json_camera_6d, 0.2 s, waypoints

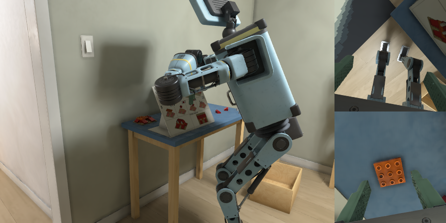R 11 -6 1749, -2 97 26, -45 -24 86, 64. L 124 -61 1249, 0 97 26, 17 -26 95, 110. Base. Camera 492, 1 -97 -26
{"right": {"position": [0.011, -0.006, 1.749], "rotation": [-0.895, 0.101, -0.435, -0.446, -0.241, 0.862], "gripper": 0.064}, "left": {"position": [0.124, -0.061, 1.249], "rotation": [-0.985, -0.047, 0.166, 0.173, -0.255, 0.951], "gripper": 0.110}, "base": [0.000, 0.000, 0.000]}

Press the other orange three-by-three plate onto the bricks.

{"right": {"position": [0.011, -0.006, 1.749], "rotation": [-0.894, 0.102, -0.436, -0.447, -0.241, 0.861], "gripper": 0.064}, "left": {"position": [0.124, -0.061, 1.250], "rotation": [-0.985, -0.048, 0.166, 0.173, -0.255, 0.951], "gripper": 0.110}, "base": [0.000, 0.000, 0.000]}
